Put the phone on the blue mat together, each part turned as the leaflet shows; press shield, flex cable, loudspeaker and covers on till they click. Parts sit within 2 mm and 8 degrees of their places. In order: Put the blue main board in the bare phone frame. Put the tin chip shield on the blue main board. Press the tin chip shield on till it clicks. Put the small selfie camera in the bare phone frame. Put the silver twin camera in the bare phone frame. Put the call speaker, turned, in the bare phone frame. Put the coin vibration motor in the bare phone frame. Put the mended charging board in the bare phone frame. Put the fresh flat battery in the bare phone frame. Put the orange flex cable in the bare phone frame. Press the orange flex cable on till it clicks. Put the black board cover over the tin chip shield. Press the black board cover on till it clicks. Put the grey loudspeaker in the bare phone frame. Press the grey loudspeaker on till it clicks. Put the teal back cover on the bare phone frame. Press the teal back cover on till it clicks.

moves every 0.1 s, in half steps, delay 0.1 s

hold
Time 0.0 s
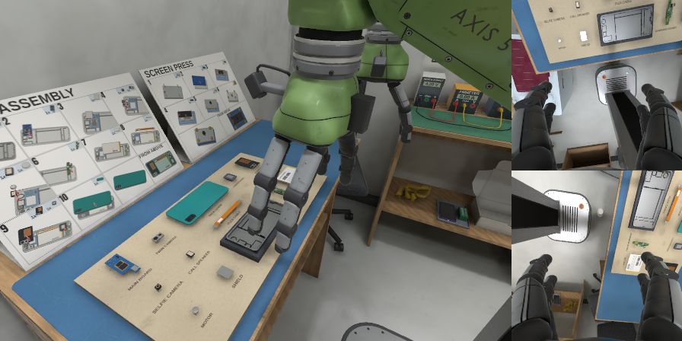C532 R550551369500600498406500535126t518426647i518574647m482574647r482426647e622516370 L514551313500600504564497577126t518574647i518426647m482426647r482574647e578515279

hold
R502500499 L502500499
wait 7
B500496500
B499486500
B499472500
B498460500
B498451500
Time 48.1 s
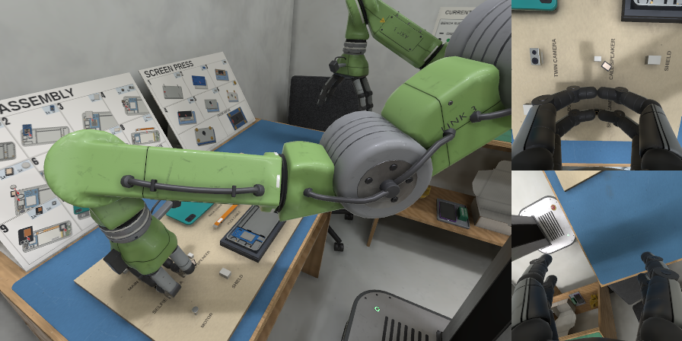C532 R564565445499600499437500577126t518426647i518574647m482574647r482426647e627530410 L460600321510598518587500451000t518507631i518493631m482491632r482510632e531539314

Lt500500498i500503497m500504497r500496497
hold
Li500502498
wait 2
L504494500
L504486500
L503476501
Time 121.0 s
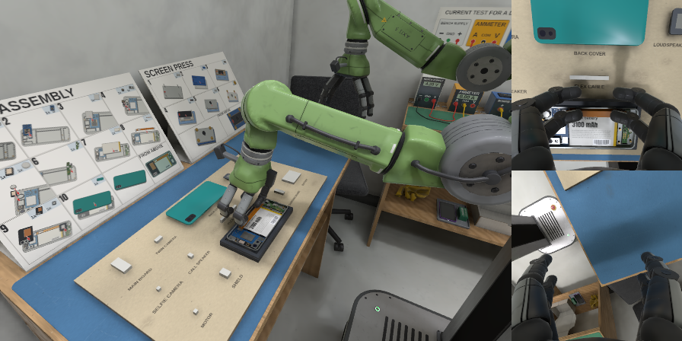C532 R565565445499600499437500577126t518426647i518574647m482574647r482426647e627530410 L491598363482598510549500587040t518528631i518472631m482473630r482527630e572543325

L502494499m500498503r500503503
L504496498m500498501
Lr500502500
Lm500499498r500501499
Lm500501497r500501498
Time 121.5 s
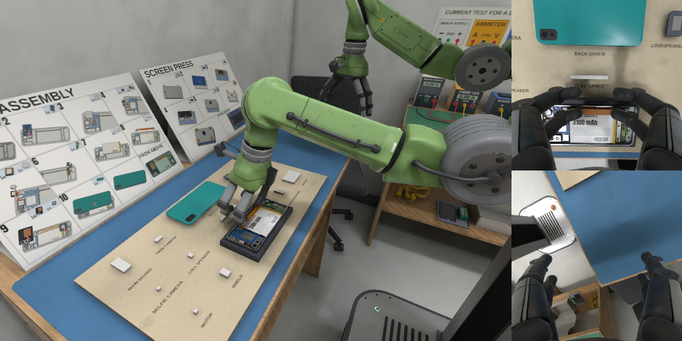C532 R564565445499600499437501577126t518426647i518574647m482574647r482426647e627530410 L491597363482598510549500587040t518528631i518472631m482471634r482529634e573543325

Lr500499497
hold
Lm500500499
Lr500499499
hold
L502498499
L502492499
L500488500
L500486504
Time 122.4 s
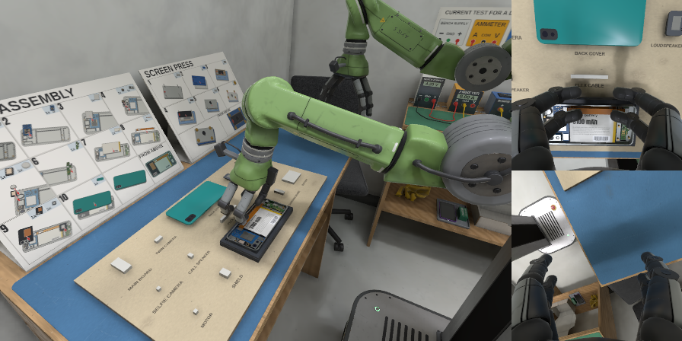C532 R564565445499600499437500577126t518426647i518574647m482574647r482426647e627530410 L492597363482598510549500587040t518528631i518472631m482472631r482528630e573543325

L500486515t500502500i500498500m500498500r500502500
L498490540
L497496567
L496498589501500502500
L495498605
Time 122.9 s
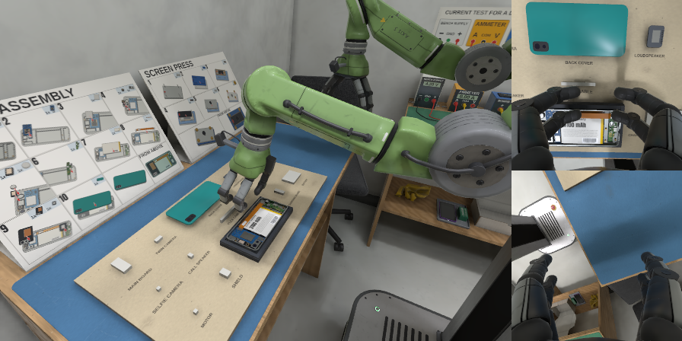C532 R564565445499600499437500577126t518426647i518574647m482574647r482426647e627530410 L491594371482598510549500587043t518530631i518471631m482470631r482529630e569542328

L494498614
L494498614503500503500
L495498616
L496498614503500503500
L497498605
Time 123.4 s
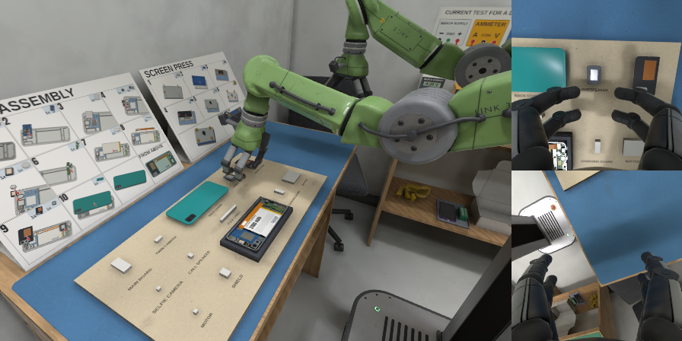C532 R564565445499600499437500577126t518426647i518574647m482574647r482426647e627530410 L489594402480598510548501587044t518530631i518470631m482470631r482530630e559538344

L497500591
L496506565503502503500
L498512538
L500514515
L501508502
